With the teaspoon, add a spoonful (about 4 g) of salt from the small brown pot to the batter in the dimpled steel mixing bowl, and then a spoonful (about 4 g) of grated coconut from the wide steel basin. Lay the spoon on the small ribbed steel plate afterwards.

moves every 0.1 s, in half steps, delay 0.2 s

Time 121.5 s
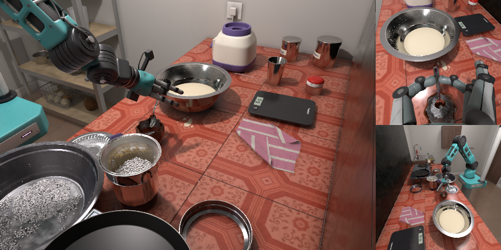C536 R484607436555565553574491434003t500489608i519570620m500507609r481570620

R500530494510500494500
R498526496505500496500
R498522501498500501500
R498520501490500508500
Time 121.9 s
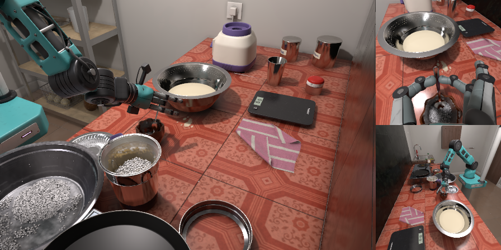C536 R484613435559556558574492433003t500489608i519570620m500507609r481570620

R501516502483500511500
R501516502478500516500
R501516502476500516500
R503514501476500516500
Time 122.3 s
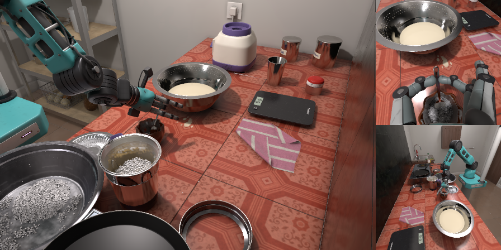C536 R484618435556564553574491434003t500489608i519570620m500507609r481570620

R501516502479500517500
R501514502478500516500
R501510502476500516500
R504508505476500516500
